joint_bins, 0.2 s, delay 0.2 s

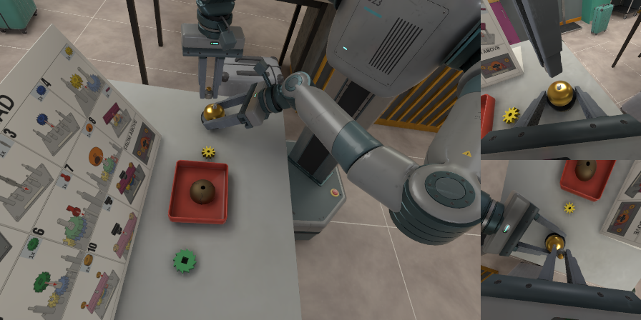R joints 111 48 -109 125 -81 80 -161, 494 -230 103, 0 -1 -100, 82 -57 1, 22. L joints 81 9 -104 121 -152 55 -110, 477 -216 18, 35 -68 -65, -89 -45 0, 73. Torso joints 653. Base. Camera 856 138 553, -50 -30 -81, -69 71 16

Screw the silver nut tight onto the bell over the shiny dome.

128 129 129 129 128 128 125 24 128 128 128 128 128 128 128 125 128 128 128 128
